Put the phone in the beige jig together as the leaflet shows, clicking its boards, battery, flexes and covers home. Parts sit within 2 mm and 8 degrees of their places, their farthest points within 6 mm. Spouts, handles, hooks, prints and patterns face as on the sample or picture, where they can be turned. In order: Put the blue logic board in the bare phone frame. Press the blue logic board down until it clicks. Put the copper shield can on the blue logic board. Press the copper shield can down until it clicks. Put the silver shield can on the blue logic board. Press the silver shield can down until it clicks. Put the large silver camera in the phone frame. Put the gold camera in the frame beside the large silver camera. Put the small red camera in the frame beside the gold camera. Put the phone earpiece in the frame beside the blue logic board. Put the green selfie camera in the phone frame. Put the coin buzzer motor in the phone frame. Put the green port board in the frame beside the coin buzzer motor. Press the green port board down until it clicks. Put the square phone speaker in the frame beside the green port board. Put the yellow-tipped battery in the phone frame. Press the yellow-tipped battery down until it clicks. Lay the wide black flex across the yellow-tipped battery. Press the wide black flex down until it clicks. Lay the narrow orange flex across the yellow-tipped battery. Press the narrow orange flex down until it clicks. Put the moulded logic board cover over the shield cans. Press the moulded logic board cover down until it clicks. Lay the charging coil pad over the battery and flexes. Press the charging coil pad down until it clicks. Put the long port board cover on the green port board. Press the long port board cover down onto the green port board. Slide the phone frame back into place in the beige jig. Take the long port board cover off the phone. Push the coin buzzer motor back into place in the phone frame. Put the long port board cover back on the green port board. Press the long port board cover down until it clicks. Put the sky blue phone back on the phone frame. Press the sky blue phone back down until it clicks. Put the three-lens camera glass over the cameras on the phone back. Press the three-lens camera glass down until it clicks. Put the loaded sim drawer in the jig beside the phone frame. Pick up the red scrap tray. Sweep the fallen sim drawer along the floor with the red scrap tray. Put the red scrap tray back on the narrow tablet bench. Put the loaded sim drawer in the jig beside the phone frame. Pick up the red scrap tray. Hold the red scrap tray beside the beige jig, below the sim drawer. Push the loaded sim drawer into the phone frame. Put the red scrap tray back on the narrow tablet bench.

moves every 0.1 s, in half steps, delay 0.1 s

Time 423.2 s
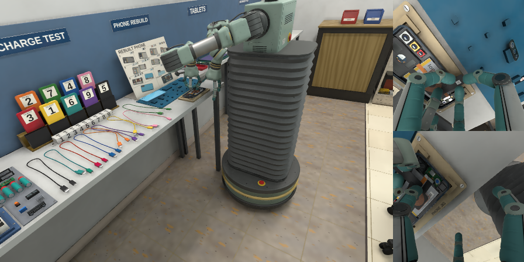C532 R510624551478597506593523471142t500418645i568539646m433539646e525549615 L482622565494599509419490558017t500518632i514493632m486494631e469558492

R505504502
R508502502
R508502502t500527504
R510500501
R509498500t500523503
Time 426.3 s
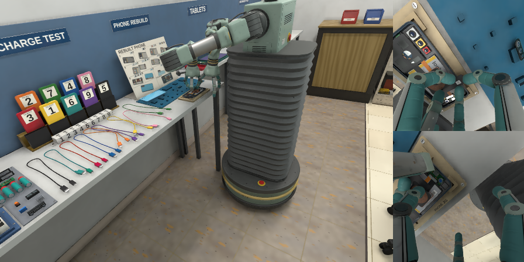C532 R510620552487599504595514472140t500422647i568539646m433539646e525546617 L483622563493600505418491557017t500517632i514493632m486493632e468558493

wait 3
R503502501
R503506501
R503508501
R502506499
R504506498
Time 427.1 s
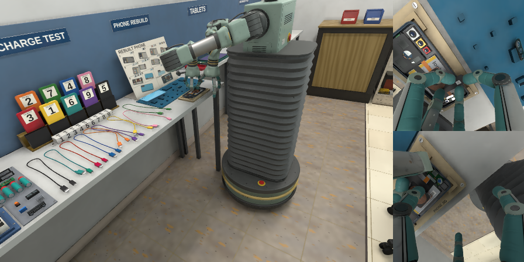C532 R510621552487599504595514472140t500422647i568539646m433539646e525547617 L483622563493600505418491557017t500517632i514493632m486493632e468558493

R506506499
R506506499
R506508499
R504510500
R506510499
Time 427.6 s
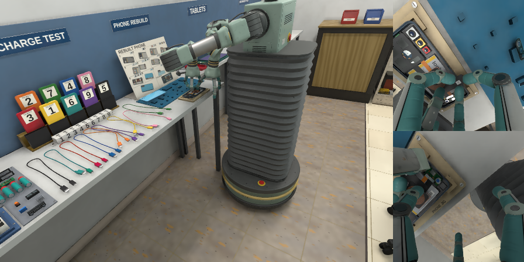C532 R510622551486599504595515472142t500420646i568539646m433539646e525548617 L483622563493600505418492557017t500517632i514493632m486494632e468558493

Rt500504501 L502496499498500501500
hold
R503506501t500506502
Rt500506503
Rt500507503
